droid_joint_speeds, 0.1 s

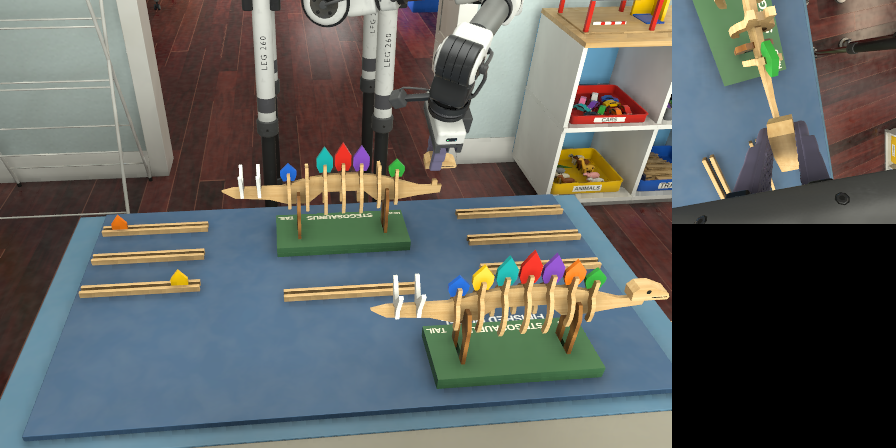R joints -73 102 95 106 70 97 57, 629 166 194, -31 -1 -95, -95 -1 31, 21. Torso joints 660. Base. Camera 1569 -99 739, -81 7 -59, 8 100 1

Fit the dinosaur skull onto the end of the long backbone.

[0.01, -0.11, 0.16, 0.00, 0.16, -0.08, 0.00, 1.00, -0.003, 0.000, 0.000, 0.00]
